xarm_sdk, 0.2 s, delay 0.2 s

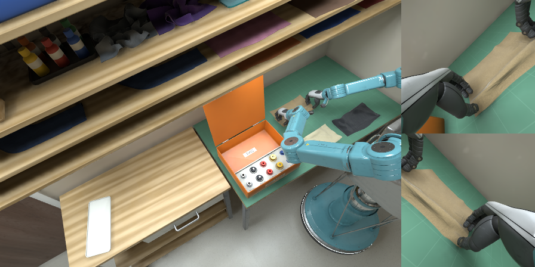R 550 -95 24, 1 0 -100, 100 2 1, 26, tips 15 26 125, 21 67 125, 4 68 125. L 552 119 23, 1 0 -100, -100 1 -1, 26, tips 15 -27 124, 21 -68 125, 4 -68 125. Base. Camera 8 780 1178, 54 -15 -83, -48 -86 -16
right.set_servo_cartesian([549.8, -95.4, 24.2, 179.5, 0.2, 91.2])
right.set_gripper_position(231)
right.move_thumb(15.0, 26.4, 124.6)
right.move_index(21.0, 67.3, 125.3)
right.move_middle(4.2, 67.7, 125.0)
left.set_servo_cartesian([551.7, 118.9, 23.3, -179.3, 0.3, -90.7])
left.set_gripper_position(229)
left.move_thumb(14.8, -26.7, 124.4)
left.move_index(21.2, -67.5, 124.8)
left.move_middle(4.1, -67.6, 125.0)
base.move(0.0, 0.0, 0.0)

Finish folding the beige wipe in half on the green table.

right.set_servo_cartesian([549.0, -94.7, 21.5, 179.6, 0.2, 91.2])
right.set_gripper_position(230)
right.move_thumb(14.7, 27.1, 124.6)
right.move_index(21.0, 67.2, 126.0)
right.move_middle(4.2, 67.8, 125.0)
left.set_servo_cartesian([551.3, 119.5, 20.9, -179.3, 0.3, -90.7])
left.set_gripper_position(225)
left.move_thumb(14.9, -26.7, 124.4)
left.move_index(21.1, -67.6, 124.8)
left.move_middle(4.1, -67.7, 125.0)
base.move(-0.2, 0.1, 0.0)
